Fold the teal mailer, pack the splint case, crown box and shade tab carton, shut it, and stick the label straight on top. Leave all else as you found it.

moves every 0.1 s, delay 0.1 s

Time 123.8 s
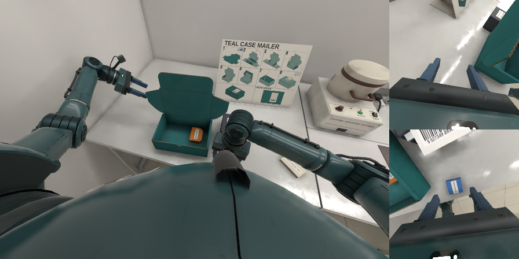C554 R529629310500600500592500462073e595584275 L442613388575565515520500402065e413577305 E511554

hold
R501523500
R501543499
R501541498500499500500
R500523500
R500510500
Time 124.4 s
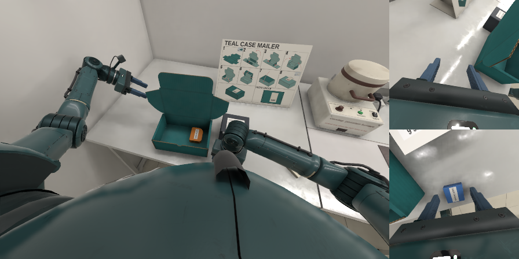C554 R530642309500600500593500462073e594588271 L442613388575565515520500402065e413577305 E511554

hold
R500500500
hold
R500500500500500500460
R500500500500500500460
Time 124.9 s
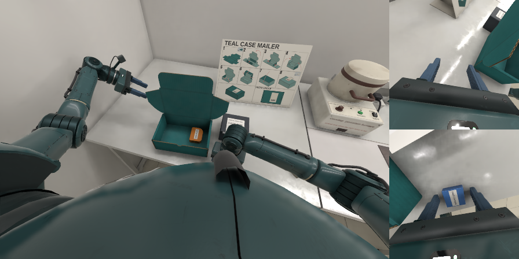C554 R530644309500600500593500462067e594588271 L442613388575565515520500402065e413577305 E511554

R500500500500500500460
R500500500500500500460
R500500500500500500460
R500500500500500500490
R499496500500500500490
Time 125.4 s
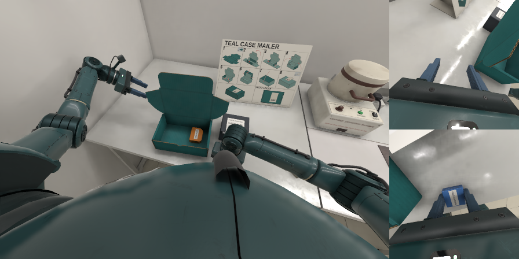C554 R530644309500600500593500462044e594588271 L442613388575565515520500402065e413577305 E511554

R499476501500500500490
R497455502e502486515
R489446508500498500500
R479449513499497500500e483478533
R469456519499495499500e476467541
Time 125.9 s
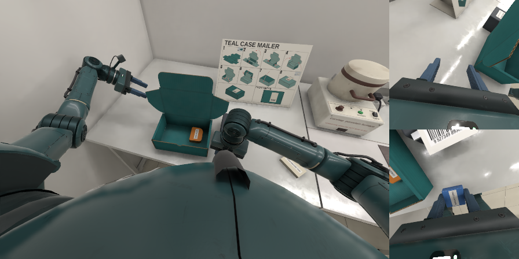C554 R526626311499600500593501464044e593583277 L442612388575565515520500402065e413577306 E511554

R463463523500494499500e470464542
R458471526500494500500e462472535
R455479527500494501500
R453494528500494501500
R453509528501494500500
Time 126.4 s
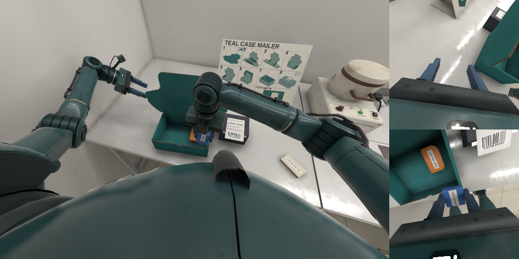C554 R503610325500600499597500475044e570568297 L442612388575565515520500402065e413577305 E511554

R453520528501494500500
R457522526501494501500
R473515517501496501500
R490506507
hold
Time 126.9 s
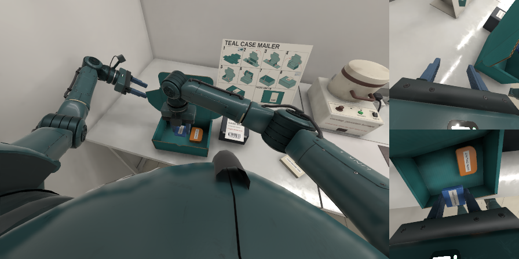C554 R486618336500600500598500482044e551566299 L442612388575565515520500402065e413577305 E511554

hold
hold
hold
R500501500
hold
R500501500
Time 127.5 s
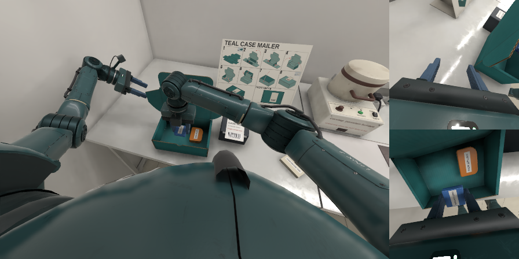C554 R486618336500600500598500482044e551567299 L442612388575565515520500402065e413577305 E511554

hold
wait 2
R500521499
R500542499
R500553499e493517491
R500549500
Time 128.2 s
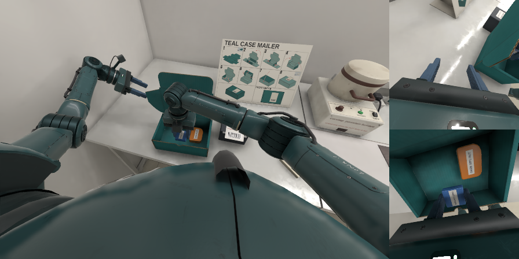C554 R486632335500600499598500482044e549572296 L442612388575565515520500402065e413577305 E511554

R500536500
R500521499501500500510
R500508500501500500509
R500503500
hold
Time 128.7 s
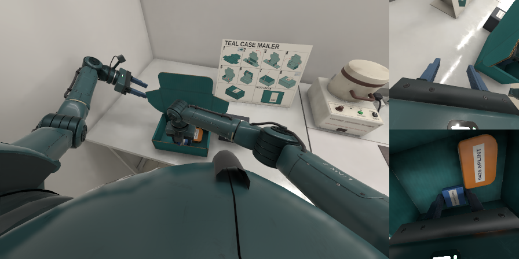C554 R486643335500600500598500482053e547575294 L442613388575565515520500402065e413577305 E511554

R500496500
R500476500
R500453501
R500441501
R504443499499499500525e511477512
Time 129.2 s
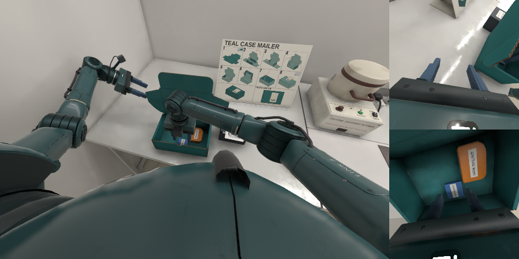C554 R486627335500600501598500482053e550570297 L442613388575565515520500402065e413577305 E511554

R525457497499495500500e530483509
R548473495499492500500
R562482494499490500500
R563484493500489500500
R563489491500489500500
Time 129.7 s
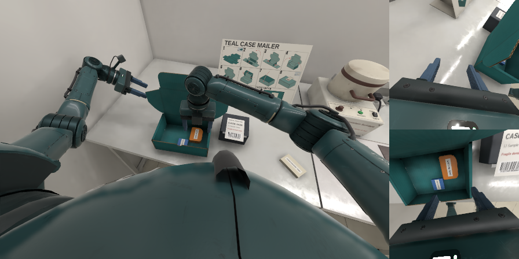C554 R509611333499600501600501496078e574566297 L442612388575565515520500402065e413577305 E511554

R564495490499489499500
R564503488499489499500e555496476
R562510486499490500500e552497471
R562515485499490500500e549498466
R562516485499490500500e546497462
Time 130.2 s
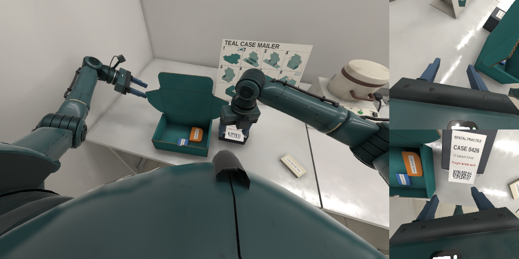C554 R538612327500600500599500513078e597564287 L442612388575565515520500402065e413577305 E511554

R562516485500489500500e543494460
R561515484500489500500
R561515484500490500500
R561515485500490500500
R561515485500490499500
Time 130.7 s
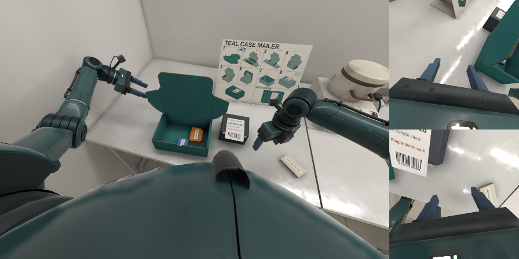C554 R570620319499600500595500531078e619561266 L442613388575565515520500402065e413577305 E511554

R561515485500490499500
R560515485500490500500
R557514486500490500500
R537509491500493500500
hold
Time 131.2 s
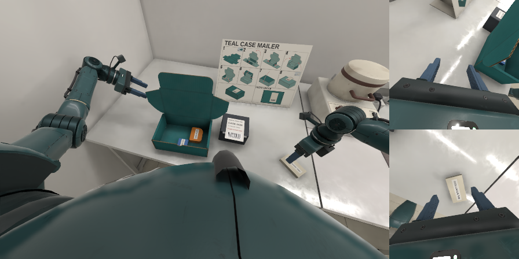C554 R601627312500600500587500548078e630555245 L442612388575565515520500402065e413577306 E511554

hold
hold
hold
hold
R501511492500499500500
R503522484500497500500
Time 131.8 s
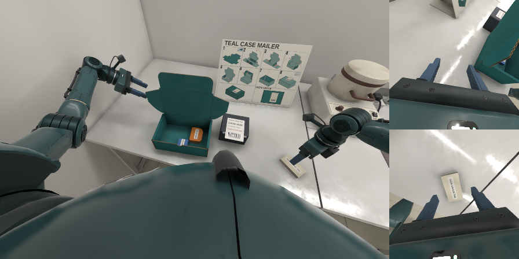C554 R602628311500600500587500549078e630555244 L442613388575565515520500402065e413577305 E511554

R503530486
R501530495
R500526500e496508507
R499518500
R500508500
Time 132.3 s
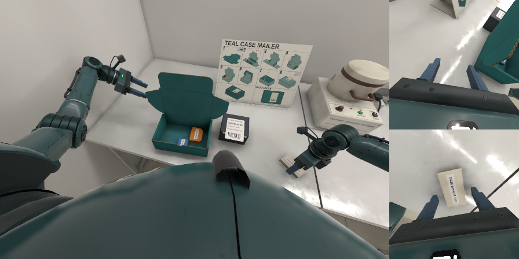C554 R602642307500600500586500551078e629558244 L442613388575565515520500402065e413577305 E511554

hold
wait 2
R500500500
R500500500501500501500
R500500500509501505500
R500499500518501511500
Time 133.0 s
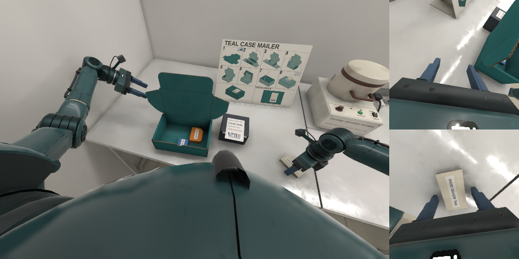C554 R602643307497600505586500551078e630558242 L442613388575565515520500402065e413577305 E511554

R500498499523501514500
R500498499523501513460
R500498500515501508460
R500499500506501503460
R500500500501500501460
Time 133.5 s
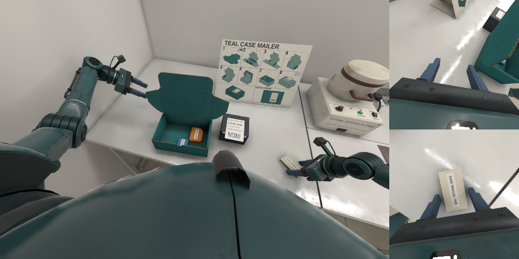C554 R602642307481592534587500550058e633551229 L442613388575565515520500402065e413577306 E511554

R500500500500500500460
R501500500500500500460
R500496500500500500490
R499475501500500500490
R495454502500501500490
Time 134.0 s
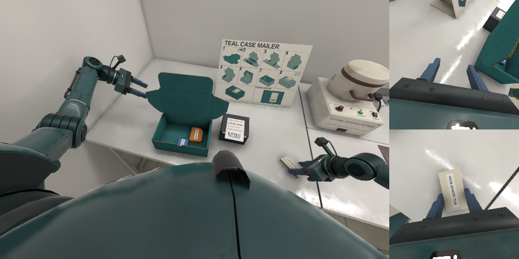C554 R602638307481592534587500550048e633550228 L442613388575565515520500402065e413577305 E511554

R480450503500503500500
R462459505500505500500
R450472508499507500500
R444480508499509500500
R441484509500509500500e493524536
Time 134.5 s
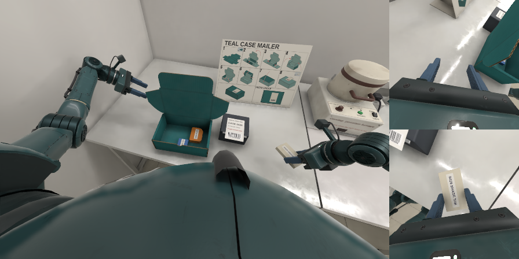C554 R583619310485592535591500541048e633550232 L442613388575565515520500402065e413577305 E511554

R441484508500509500500
R441484508500509500500
R441485508500509501500
R441485509500509501500
R442485509500509500500
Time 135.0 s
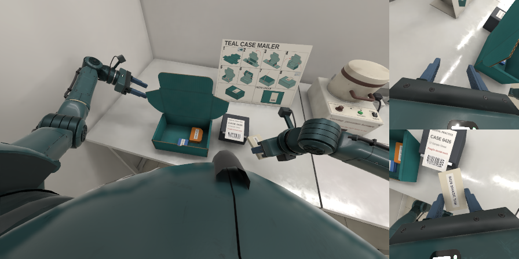C554 R555612314489592537596500527048e626562251 L442613388575565515520500402065e413577305 E511554

R442489513500509500500e453523558
R442494517500509500500e447518555
R443501522500508500500
R445505525500508500500
R446508527500509500500
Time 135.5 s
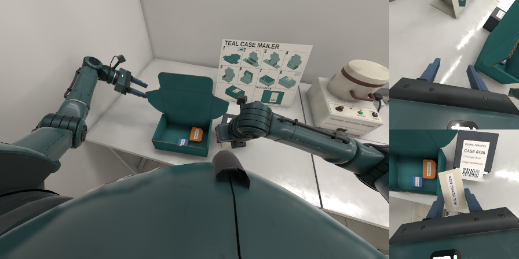C554 R525609322496592538599500511048e601574279 L442613388575565515520500402065e413577305 E511554

R446509527501509500500
R446509528501508500500
R446509528501508501500e441497519
R447509528500508501500
R446509528500508501500
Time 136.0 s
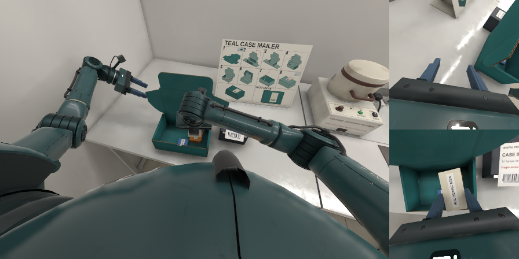C554 R495614338503592538600500493048e563575294 L442612388575565515520500402065e413577305 E511554

R446509528500508500500
R450508526501508500500
R469505517501505501500
R489502507
hold
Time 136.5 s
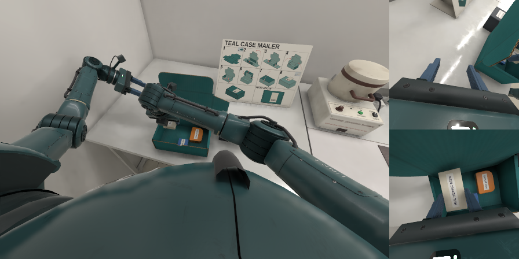C554 R475617348508592538598499482048e539571294 L442613388575565515520500402065e413577305 E511554

hold
hold
hold
Re501495503
Re502490506
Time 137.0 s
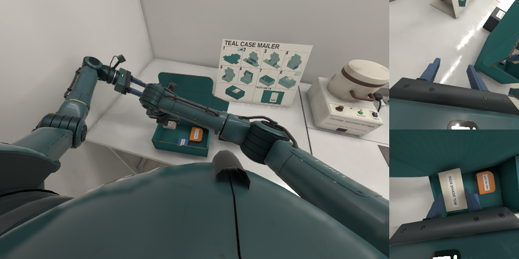C554 R475617348507592538598500483048e539570295 L442612388575565515520500402065e413577305 E511554

Re503488507
R500509500e501493504
R500529500500500500500e497505497
R500545500e493515491
R500552500e490518488
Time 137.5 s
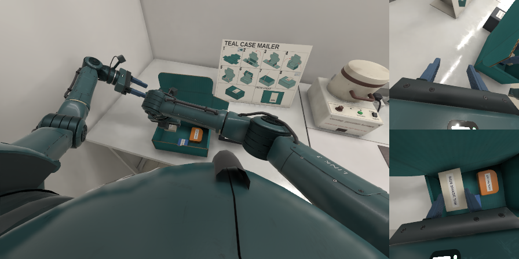C554 R476628348507592538598500482048e538570294 L442613388575565515520500402065e413577305 E511554

R500544500e490514490
R500530499e493508494
R500516499500500500510e496503497
R500506500
hold
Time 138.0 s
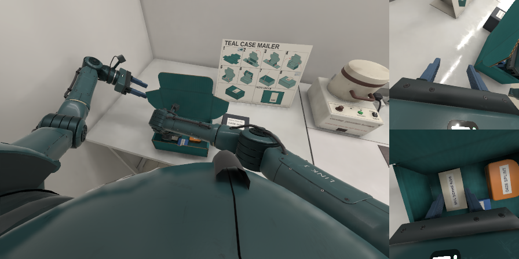C554 R476642348507592538598499482055e535574291 L442613388575565515520500402065e413577305 E511554

hold
R500489500
R500466500
R500447501
R501441501e512477515
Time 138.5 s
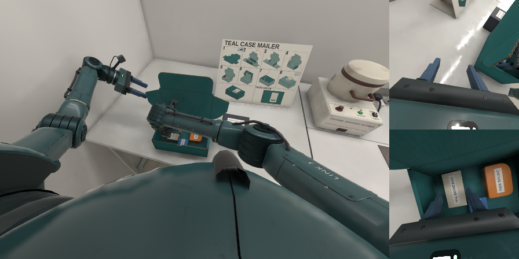C554 R475630348507592538598500482058e538570294 L442613388575565515520500402065e413577305 E511554

R507447499501496501482e522480515
R520459496505486503500e547488513
R531469492507478505500e567497507
R539470489509472507500e580498499
R543467487510468508500e587494490
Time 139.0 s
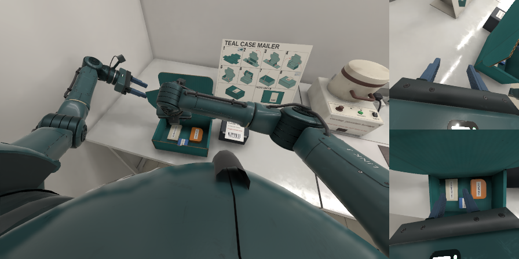C554 R484610346493589545600506505040e555565299 L442612388575565515520500402065e413577305 E511554

R546464485511466508500e589488481
R547463484511465508500e586485471
R546464485511465508500e578482463
R544466488511465508500
R537473498510467508500e551478464
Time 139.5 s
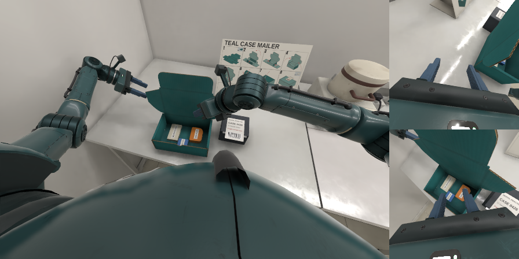C554 R507591338452576545577512562040e599559289 L442612388575565515520500402065e413577305 E511554

R529483513509471508500e529485477
R523489525509474507500
R520493532508475507500
R518495537509474507500e481524510
R516497536508475507500e471527517
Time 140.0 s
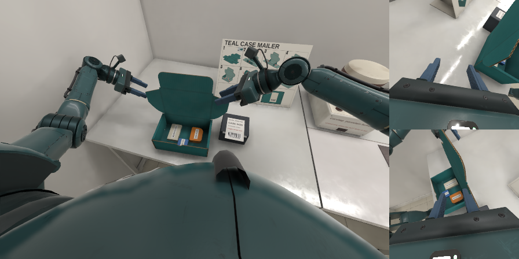C554 R521583348426563525536507593040e612554279 L442612388575565515520500402065e413577306 E511554

R509500522505484504500
R503500508503494502500
hold
hold
R485512503 L521501494500505495500
